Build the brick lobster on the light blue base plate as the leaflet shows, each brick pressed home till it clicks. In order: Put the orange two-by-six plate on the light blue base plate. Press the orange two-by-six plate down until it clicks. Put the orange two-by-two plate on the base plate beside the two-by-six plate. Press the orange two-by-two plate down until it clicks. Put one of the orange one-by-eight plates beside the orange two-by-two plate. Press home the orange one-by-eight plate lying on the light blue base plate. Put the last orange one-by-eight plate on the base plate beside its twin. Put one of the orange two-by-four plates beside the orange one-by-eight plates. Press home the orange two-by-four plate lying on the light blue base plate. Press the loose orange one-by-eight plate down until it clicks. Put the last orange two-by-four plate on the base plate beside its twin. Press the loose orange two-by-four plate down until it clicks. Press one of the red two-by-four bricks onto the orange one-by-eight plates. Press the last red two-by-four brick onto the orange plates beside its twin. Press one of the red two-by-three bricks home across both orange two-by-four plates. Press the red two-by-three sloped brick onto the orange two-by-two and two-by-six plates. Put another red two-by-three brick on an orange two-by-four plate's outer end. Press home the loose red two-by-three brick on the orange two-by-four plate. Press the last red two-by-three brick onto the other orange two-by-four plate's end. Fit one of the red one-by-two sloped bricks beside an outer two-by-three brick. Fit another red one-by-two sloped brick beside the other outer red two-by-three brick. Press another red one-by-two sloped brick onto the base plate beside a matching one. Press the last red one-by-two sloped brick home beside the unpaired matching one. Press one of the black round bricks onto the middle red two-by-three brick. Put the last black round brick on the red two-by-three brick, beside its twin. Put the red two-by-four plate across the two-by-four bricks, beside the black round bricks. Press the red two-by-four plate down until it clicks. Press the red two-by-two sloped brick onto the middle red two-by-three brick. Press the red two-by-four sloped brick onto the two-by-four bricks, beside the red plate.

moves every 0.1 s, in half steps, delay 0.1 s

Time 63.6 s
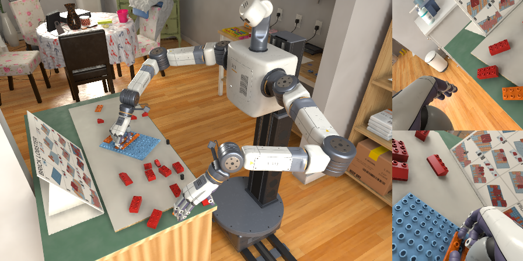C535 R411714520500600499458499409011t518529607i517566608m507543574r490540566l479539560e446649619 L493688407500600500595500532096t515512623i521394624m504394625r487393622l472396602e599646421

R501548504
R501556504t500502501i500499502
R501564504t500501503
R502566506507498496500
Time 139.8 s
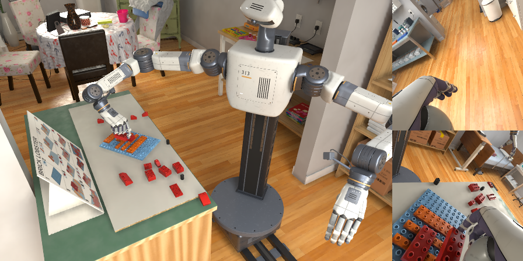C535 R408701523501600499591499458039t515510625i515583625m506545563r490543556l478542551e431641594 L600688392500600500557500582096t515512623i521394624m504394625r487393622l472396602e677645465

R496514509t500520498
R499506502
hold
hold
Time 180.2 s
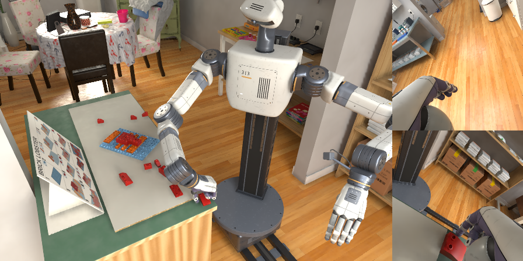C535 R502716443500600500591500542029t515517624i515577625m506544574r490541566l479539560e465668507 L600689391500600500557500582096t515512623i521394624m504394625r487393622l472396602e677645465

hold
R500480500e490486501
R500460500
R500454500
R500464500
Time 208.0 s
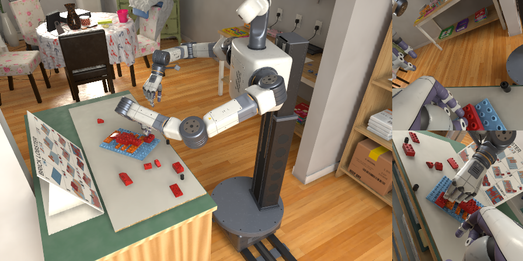C535 R443689575500600500456500410025t515520624i515575625m506543574r490540566l478540559e483658671 L437705533501600501458501409000t516462624i517446625m506456574r490460566l478461559e492661472

hold
L500500500499500502500t500499500
hold
L500498500
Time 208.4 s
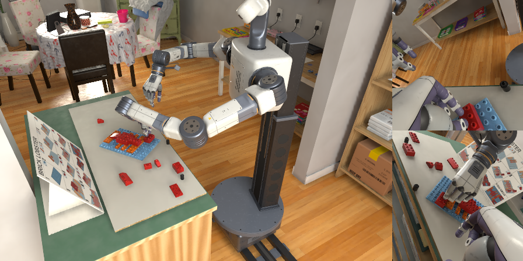C535 R443689575500600500456500410025t515520624i515575625m506543574r490540566l478540559e483658671 L437705533500600500458500409000t515463625i516444626m506456575r490460567l478461559e492661471

hold
hold
L500506500
L500512500
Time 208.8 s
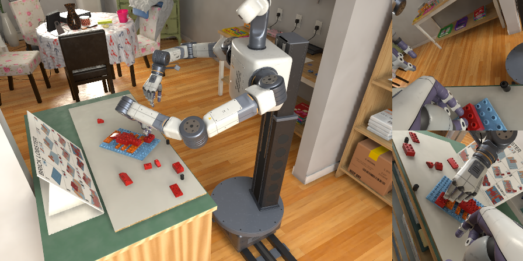C535 R443689575500600500456500410025t515520624i515575625m506543574r490540566l478540559e483658671 L437705533500600500458500409000t515463625i516444626m506456575r490460567l478461559e492661471

L500518500
L500518500
L499518498
L499518498t499503500
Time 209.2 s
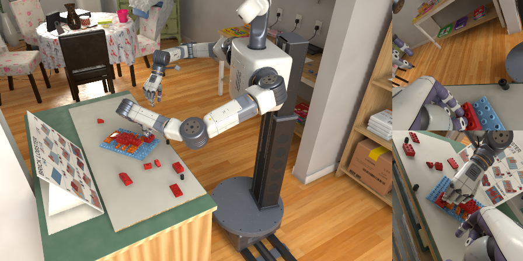C535 R443688575500600500456500410025t515520624i515575625m506543574r490540566l478540559e483657671 L437708533500600500458500409000t516461624i516445625m506456575r490460567l478461559e493662472

L499522498i499498500
L499526498t499504500
L498526499496500499500i499497501
L498524499494500500500t499503501i499496501
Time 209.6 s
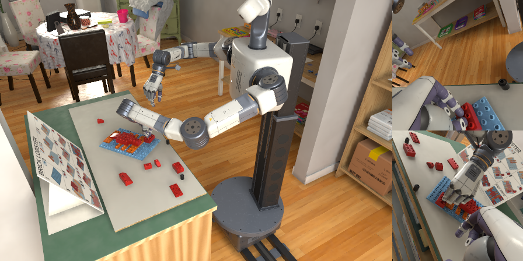C535 R443688575500600500456500410025t515520624i515575625m506543574r490540566l478540559e483657671 L437708533499600501458500409000t515462623i516445624m506456575r490460567l478461559e493662472

L497516497498500499500t500499500i500499500m500500499r500500499
L497506495501500498500t500493498i500504498m500500497r500500497l501500498
L498494494t501489496i502509496
L499484498502500499500t501489496i502510496m500500497r500500497l501500497
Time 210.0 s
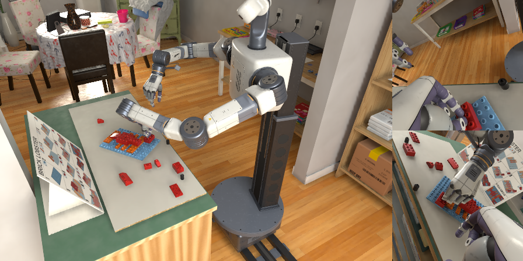C535 R443689575500600500456500410025t515520624i515575625m506543574r490540566l478540559e483658671 L437708533500600499458499409000t516460623i517447624m506456573r490460565l479461558e492662472

L500484500t500492497i501508497m500500497r500500497
Lt501490496i501510496m500500497r500500497l501500498
L500498500t501489496i502511496m500500497r500500497l500500498
Lt501490496i502510496m500500497r500500497l500500498
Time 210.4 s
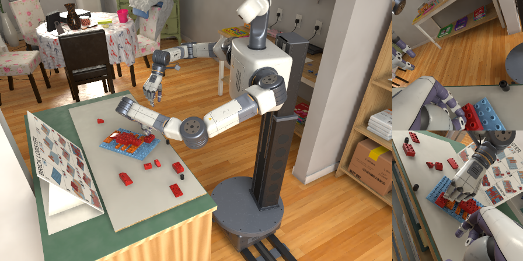C535 R443688575500600500456500410025t515520624i515575625m506543574r490540566l478540559e483658671 L437706533500600500458500409000t515458622i517448623m506456569r490460561l479461555e492662471

R501502498500498500500t500493500i500506501 L499496498t501491497i501508497m500500497l500500498
R507508481500494500500t500489500i500510501 L501482496500498500500t500505502i499495502m500500507r500500505l500501504
R514516461500486500500 L504464484500492500500
R526518427500474500500 L511458449500478500500m500500506r500499504l500500504e527484437
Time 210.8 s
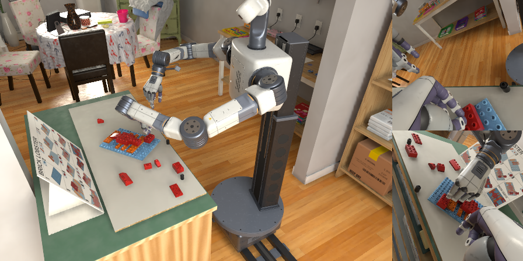C535 R444690572500600500459500409036t515512624i515582626m506544574r490540566l478540559e483658670 L437703532500600500459500409000t515461624i516446625m506457571r490461562l479461556e492661471

R536516397500464500500 L520462412500462500500r500500502l500499503e551488404
R539512390500464500500 L522472397502456499500r500500502
R523506432501478502500 L515486434502472499500
R507502481
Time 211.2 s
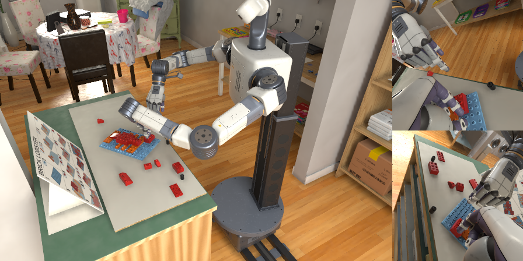C535 R451693552500600500482500402040t515509624i515585626m506544574r490540566l478540559e473664655 L440696514500600500484500401000t515463624i516444626m506456574r490460566l478461560e501659454

hold
R498502507498500499500
hold
hold
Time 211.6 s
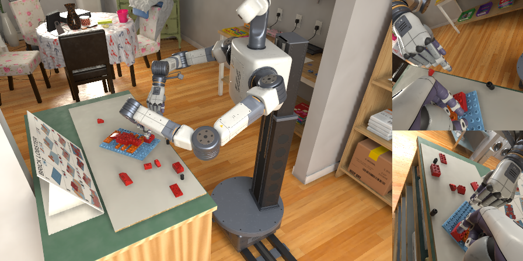C535 R450693552500600500483500402040t515509624i515585626m506544574r490540566l478540559e472665653 L440696515500600500485500401000t515463624i516444626m506456574r490460566l478461560e503659452

L499500498
hold
R500500500 L500498500
R505506486500496500500 L505488486500494500500
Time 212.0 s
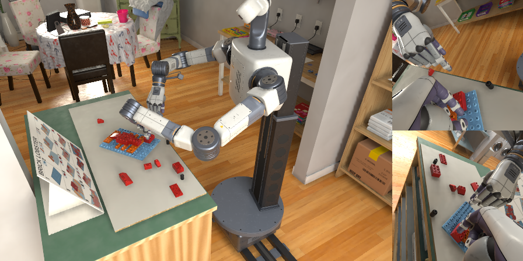C535 R451693552500600500483500402040t515509624i515585626m506544574r490540566l478540559e472665653 L441696515500600500485500401000t515463624i516444626m506456574r490460566l478461560e503659452

R512510468500488500500 L508476467500486500500
R523512438500480500500 L515472432500470500500
R530512411500472500500 L522474397500456500500
R538512395500466500500 L527480377500448500500
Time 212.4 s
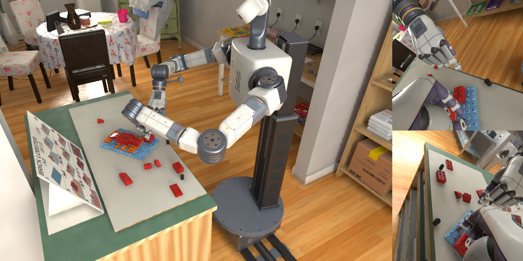C535 R454695543500600500493500400040t515509624i515585626m506544574r490540566l478540559e470667647 L443691504500600500501500400000t515463624i516444626m506456574r490460566l478461560e508658446

R541510390500464500500 L528484372500448500500e594482427
R541510390500464500500 L528488372500448500500e598478434
R539510390500466500500 L528492374500448500500e597480445
R539512390498466501500 L530494372500448500500e593478454
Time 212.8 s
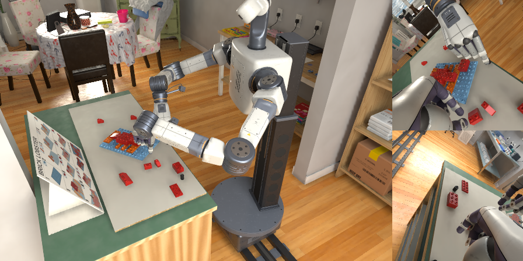C535 R462697519501600500520500402040t515509624i515585626m506544574r490540566l478540559e464669624 L448688477500600500539500408000t515463624i516444626m506456574r490460566l478461560e528654430

R541514390498466501500 L528496372500450500500
R538516395498470501500 L528498374500452500500
R534518404500474500500 L526502381499456498500
R530522419500480500500e516486415 L523502394499464498500
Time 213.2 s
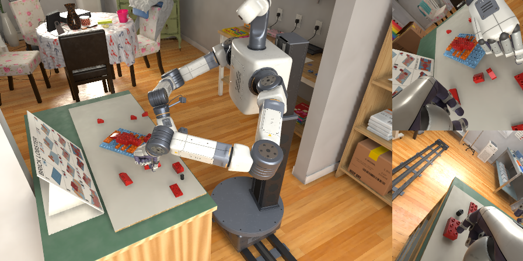C535 R470701496501600500542500409040t515509624i515585626m506544574r490540566l478540559e464669599 L454687450500600500569500428000t515463624i516444626m506456574r490460566l478461560e546650421

R524524436498486501500e511476439 L517504417500474500500
R514524459e505480464 L513504441498484501500
R507522480e502490483 L508506461498492501500
R502514493 L503504481
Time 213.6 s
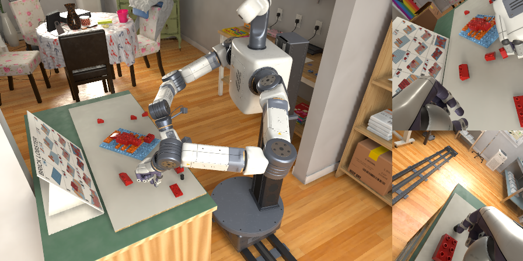C535 R474706484501600500550500413040t515509624i515585626m506544574r490540566l478540559e466665584 L457688434500600500581500441000t515463624i516444626m506456574r490460566l478461560e555647419

R499504498
hold
hold
R501514498501500502500e498494499
R501528498e496490499 L500500500
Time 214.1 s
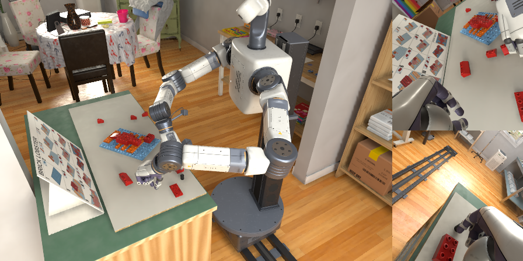C535 R474707483500600500550499413040t515509624i515585626m506544574r490540566l478540559e466665584 L457688432500600500581500441000t515463624i516444626m506456574r490460566l478461560e556647419

R499530498e496490501
R500524500e496492501
R500514500
hold
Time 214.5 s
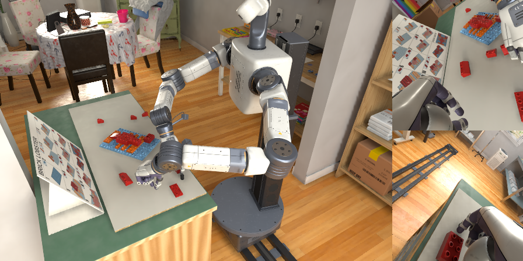C535 R474712483500600500550500413040t515509624i515585626m506544574r490540566l478540559e465663584 L457688432500600500581500441000t515463624i516444626m506456574r490460566l478461560e556647419

R500500500
hold
Rt500506500i500497500
hold
Rt500505500i500497500
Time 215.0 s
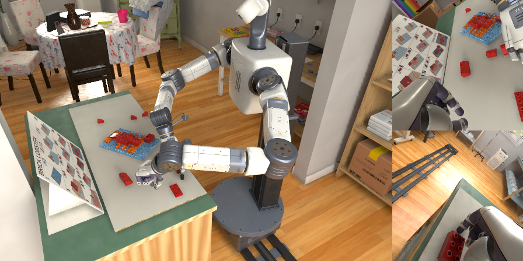C535 R474713483500600500550500413037t515512624i515583626m506544574r490540566l478540559e465663584 L457688432500600500581500441000t515463624i516444626m506456574r490460566l478461560e556647419

Rt500504500i500496500
Rt500503500
Rt500503500i500495500
Rt500504500i500494500
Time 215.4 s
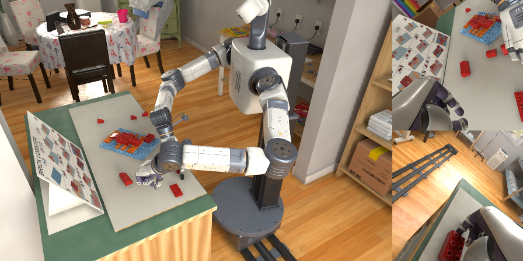C535 R474713483500600500550500413030t515516624i515579626m506544574r490540566l478540559e465663584 L457688432500600500581500441000t515463624i516444626m506456574r490460566l478461560e556647419

Ri500494500
Rt501504499i501495499
Rt501511498i501488497m500500497r500501498l501500498
Rt501519497i502482496r500500497
Rt501520496i502482496m500500497l501500497
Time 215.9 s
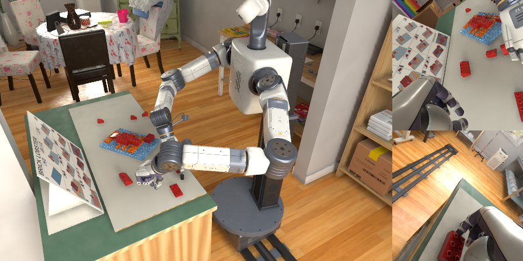C535 R474713483500600500550500413027t515517624i515575625m506544574r490540565l478540559e465663584 L457688432500600500581500441000t515463624i516444626m506456574r490460566l478461560e556647419

R500498500i502482496m500500497r500500497
R500484500m500500497r500500497l501500498e493482498
R500468500i502481496m500500497r500500497l500500498e486462502
R500464500m500500497r500500497l500500498e488464501
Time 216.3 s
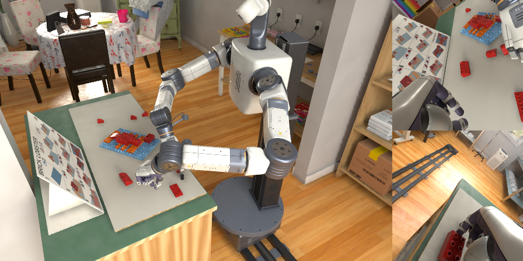C535 R474712483500600500550500413026t515518624i515575625m506544569r490540562l479540556e465662584 L457688432500600500581500441000t515463624i516444626m506456574r490460566l478461560e556647419

R501470502
R500482500m500500497r500501497l500501498
hold
hold
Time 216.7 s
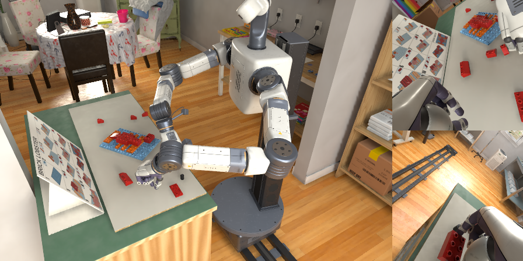C535 R474706483499600500550500413026t515518624i515575625m506544566r490540558l479540553e463657584 L457688432500600500581500441000t515463624i516444626m506456574r490460566l478461560e556647419

Rm500501498r500501499l500501499
R499498502500502500500
R486488508500510500500
R467478515500520500500r500501499l500500499
